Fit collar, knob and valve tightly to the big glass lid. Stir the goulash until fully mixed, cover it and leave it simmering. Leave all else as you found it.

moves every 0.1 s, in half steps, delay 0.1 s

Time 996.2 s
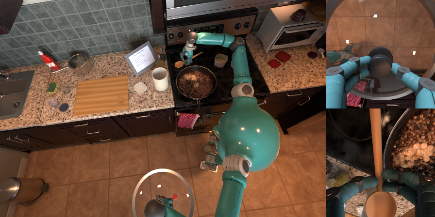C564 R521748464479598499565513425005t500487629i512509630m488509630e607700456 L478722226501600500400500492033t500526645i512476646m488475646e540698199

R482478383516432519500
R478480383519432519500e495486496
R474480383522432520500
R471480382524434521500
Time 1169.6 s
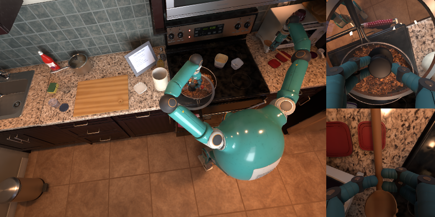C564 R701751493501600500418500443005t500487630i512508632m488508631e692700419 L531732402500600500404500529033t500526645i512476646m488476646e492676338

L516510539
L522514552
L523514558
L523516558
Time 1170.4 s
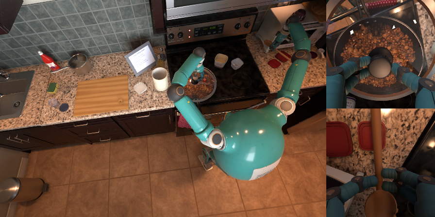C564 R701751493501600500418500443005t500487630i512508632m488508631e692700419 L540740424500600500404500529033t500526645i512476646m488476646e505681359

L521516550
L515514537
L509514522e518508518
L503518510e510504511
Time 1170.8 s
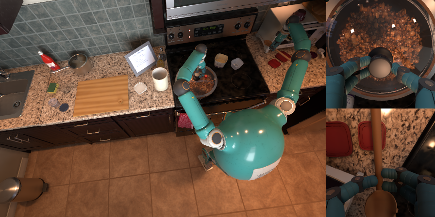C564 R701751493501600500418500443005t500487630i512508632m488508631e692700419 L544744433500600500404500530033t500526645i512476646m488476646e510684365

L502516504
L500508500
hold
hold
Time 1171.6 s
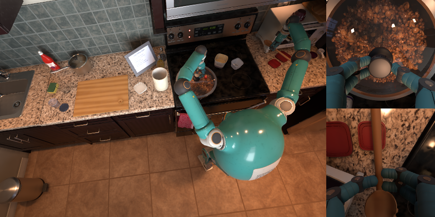C564 R701751493500600500418500443005t500487630i512508632m488508631e692700419 L544748434500600500404500529033t500526645i512476646m488476646e511685367

L502498499
L502502499
L500506500
L499506498
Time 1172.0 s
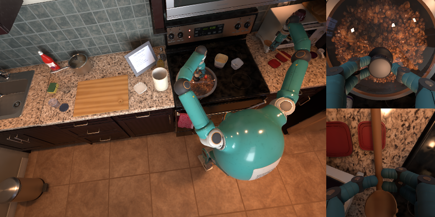C564 R701751493501600500418500443005t500487630i512508632m488508631e692700419 L544749434500600500404500529033t500526645i512476646m488476646e511685367

L501506497
L501504497
L500506500
L500494500
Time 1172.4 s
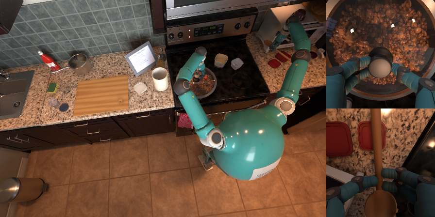C564 R701751493501600500418500443005t500487630i512508632m488508631e692700419 L544751434500600500404500529033t500526645i512476646m488476646e510686367

hold
R500498500
Rt500518488m500482484
hold
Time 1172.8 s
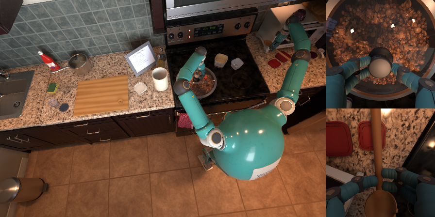C564 R701751493501600500418500443005t500487630i512508632m488508631e692700419 L544751435500600500404500530033t500526645i512476646m488476646e510686367

hold
L499500498t500481494i500515495m500515495
Lt500497499i500503499m500503499
Lt500501500i500499500m500499500
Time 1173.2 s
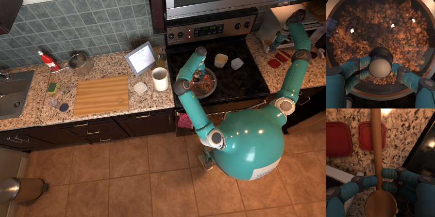C564 R701751493500600500418500443004t500487630i512508632m488508631e692700419 L544751434500600500404500529033t500526645i512476646m488475646e510686367

L500500500t500502500i500498500m500498500
Lt500503500i500497500m500497500
Lt500506500i500493500m500494500
Lt500510500i500489500m500490500
Lt500508500i500491500m500492500
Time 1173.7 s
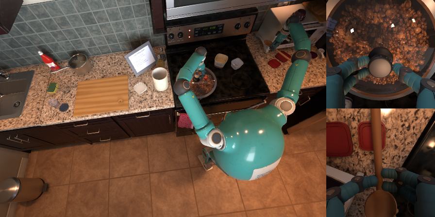C564 R701751493500600500418500443004t500487630i512508632m488508631e692700419 L544751434500600500404500529042t500531645i512472646m488471646e510686367

Lt500504500i500495500
hold
L500492500
L500472500
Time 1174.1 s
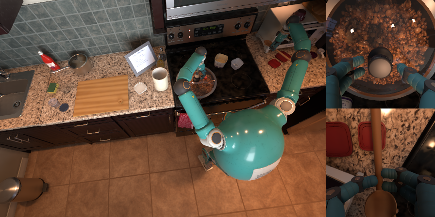C564 R701751493501600500418500443004t500487630i512508632m488508631e692700419 L544751434500600500404500529057t500538645i512464646m488464646e510686367

L497458490
L491460464
L480470436
L471480409
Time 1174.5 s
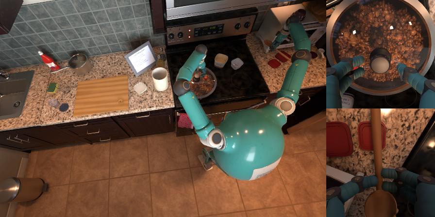C564 R701751493500600500418500443004t500487630i512508632m488508631e692700419 L543743429500600500404500529057t500538645i512464646m488464646e506681360

L467484393498500501500
L467478389
L468472390
L469468392e452488403
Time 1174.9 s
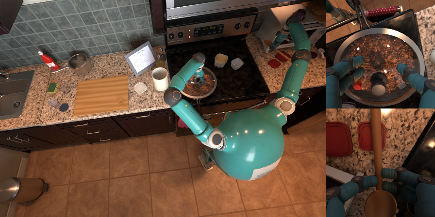C564 R701751493500600500418500443004t500487630i512508632m488508631e692700419 L536739410500600500404500529057t500538645i512464646m488464646e496678346

L470470403
L478476426
L485486454
L494494480
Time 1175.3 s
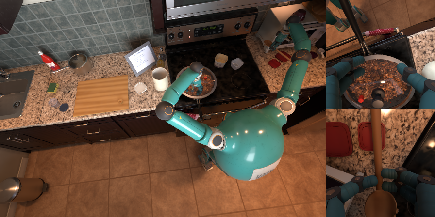C564 R701751493500600500418500443004t500487630i512508632m488508631e692700419 L530733389500600500404500529057t500538645i512464646m488464646e487677328

L498498496
hold
hold
R489498479
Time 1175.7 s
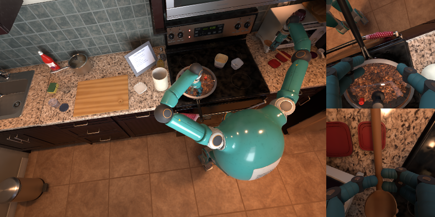C564 R701751493500600500418500443004t500487630i512508632m488508631e692700419 L529732386500600500404500529057t500538645i512464646m488464646e486677325

R477498456
R470496437e576480438
R463496429
R465496437
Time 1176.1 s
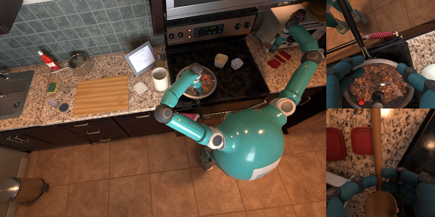C564 R696751483501600500418501443004t500487630i512508632m488508631e707695407 L529732386500600500404500529057t500538645i512464646m488464646e486677325

R473496451500498500500 L500500500
R484498472
R495500489
hold
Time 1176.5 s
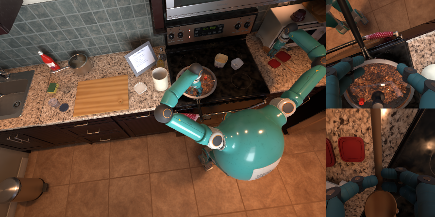C564 R691750474501600501418501443004t500487630i512508632m488508631e712696402 L529732386500600500404500529057t500538645i512464646m488464646e486677325

hold
hold
B500500505
B501500514
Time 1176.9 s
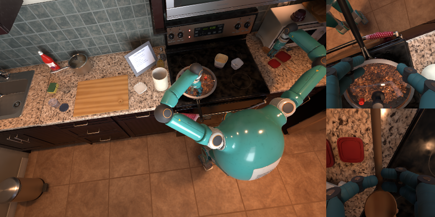C564 R691750474501600500418501443004t500487630i512508632m488508631e712696402 L530732386500600500404500529057t500538645i512464646m488464646e486677325

B501500525
B502500535
B502499545
B502499553
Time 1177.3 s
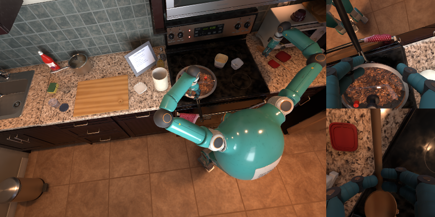C564 R677750481501600500423501436004t500487630i512508632m488508631e702696413 L523732380500600500402500521057t500538645i512464646m488464646e485677313

B502500560
B503500566
B504499571
R498500501 B504499575
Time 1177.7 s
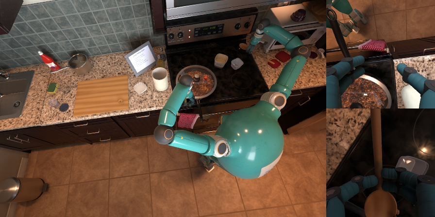C564 R644750492501600500437501423004t500487630i512508632m488508631e680696431 L512732364500600500400500502057t500538645i512464646m488464646e487677290

B503500578
B503500579
B504500579
B504499577
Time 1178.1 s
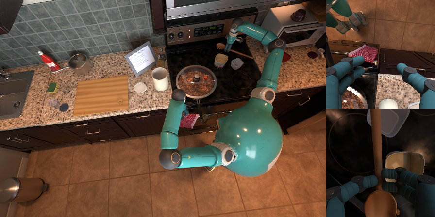C564 R605750497501600500454501411004t500487630i512508632m488508630e658696443 L504732344500600500402500481057t500538645i512464646m488464646e493677269

B503499574
B503499570
B503500564
B503500558
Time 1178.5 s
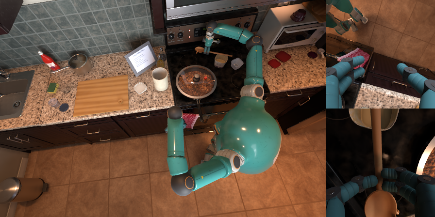C564 R564750493500600500476501403004t500487630i512508632m488508630e627696452 L499732321500600500409500459057t500538645i512464646m488464646e506677246

B502500550
B502500541
B501500531
B501499521
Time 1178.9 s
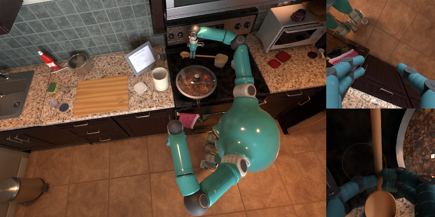C564 R536750485500600501491501400004t500487630i512508632m488508630e604696454 L499732304500600500416500446057t500538645i512464646m488464646e518677231

B500499512
hold
hold
hold
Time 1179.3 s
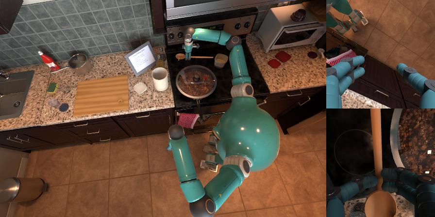C564 R529750482500600501495501400004t500487630i512508632m488508630e599696454 L500732300500600500418500442057t500538645i512464646m488464646e521677228

hold
hold
hold
R493504526
R485512555500502500500
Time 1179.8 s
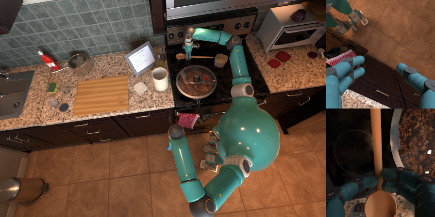C564 R529750482500600501495501400004t500487630i512508632m488508630e599696454 L500732300500600500418500442057t500538645i512464646m488464646e521677228

R480522575
R477532582498502501500
R481552568
R488572547
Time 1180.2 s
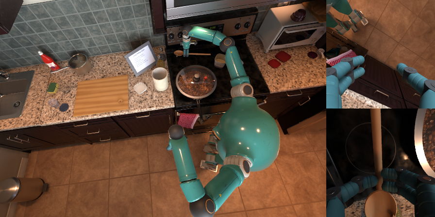C564 R525755496500600499494499400004t500487630i512508632m488508630e586698453 L500732300500600500418500442057t500538645i512464646m488464646e521677228

R494582523
R499580507
R500560500
R499538498
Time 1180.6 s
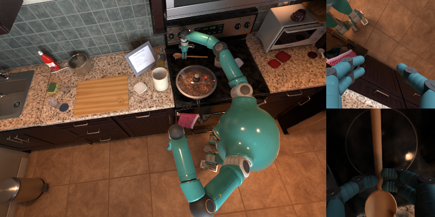C564 R523774503500600500494500400004t500487630i512508632m488508630e580707454 L500732300500600500418500442057t500538645i512464646m488464646e521677228

R500524500
R500522500
R500522500
R500520500
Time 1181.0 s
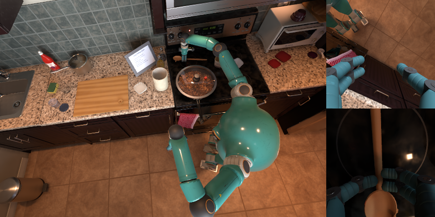C564 R523779503500600500494500400004t500487630i512508632m488508630e580709454 L500732300500600500418500442057t500538645i512464646m488464646e521677228

R500512500
hold
hold
R500500500
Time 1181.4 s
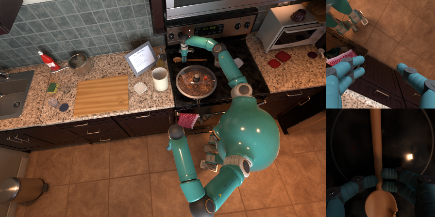C564 R523782503500600500494500400004t500487630i512508632m488508631e579710454 L500732300500600500418500442057t500538645i512464646m488464646e521677228

Rt500514491i500490494m500486489
Rt500505497i500496498m500495496
Rt500499500i500501500m500501500
Rt500498500i500502500m500502500
Rt500497500i500503500m500504500
Rt500496500i500504500m500505500
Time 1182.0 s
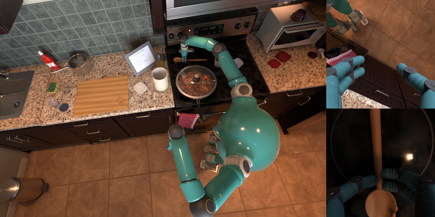C564 R523782503500600500494500400008t500485630i512510632m488510631e579710454 L500732300500600500418500442057t500538645i512464646m488464646e521677228

Rt500490499i500512499m500511500
Rt500494499i500510499m500509500
hold
hold
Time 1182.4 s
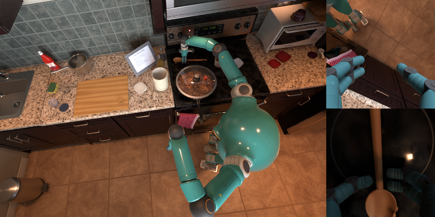C564 R523782503500600500494500400025t500477629i512520631m488520631e579710454 L500732300500600500418500442057t500538645i512464646m488464646e521677228

hold
Rt500501500
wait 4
R500498500
R500484500
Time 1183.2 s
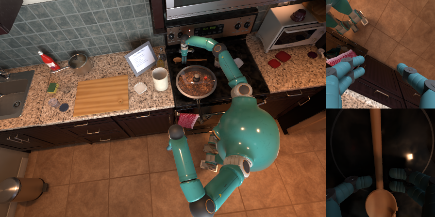C564 R523781503500600500494500400026t500478629i512521631m488521631e579710454 L500732300500600500418500442057t500538645i512464646m488464646e521677228

R500466500
R500454500
R500450500
R500438500
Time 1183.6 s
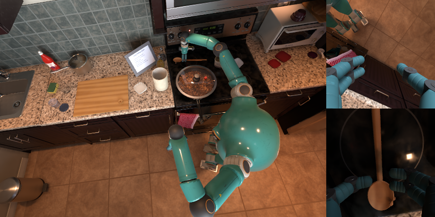C564 R523772503500600500494500400026t500478629i512521631m488521631e580707454 L500732300500600500418500442057t500538645i512464646m488464646e521677228

R503428496e500468491 Le500500500
R512422476500502500500
R523428452
R528452450
